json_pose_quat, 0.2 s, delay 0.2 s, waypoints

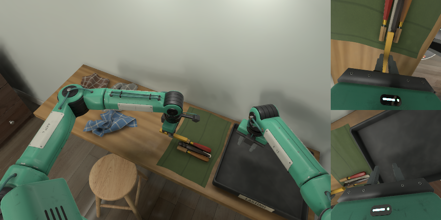R 667 -293 105, 0 0 -100, -16 -99 0, 40. L 604 7 72, 0 0 -100, -100 -5 0, 15. Base. Camera 133 -191 927, 53 26 -80, 44 -90 0
{"right": {"position": [0.667, -0.293, 0.105], "rotation": [0.002, 0.997, -0.082, 0.000], "gripper": 0.040}, "left": {"position": [0.604, 0.007, 0.072], "rotation": [0.002, 0.724, -0.690, 0.001], "gripper": 0.015}, "base": [0.000, 0.000, 0.000]}

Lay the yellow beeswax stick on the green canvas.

{"left": {"position": [0.608, -0.044, 0.074], "rotation": [0.000, 0.738, -0.675, 0.002], "gripper": 0.000}, "base": [0.000, -0.001, 0.000]}
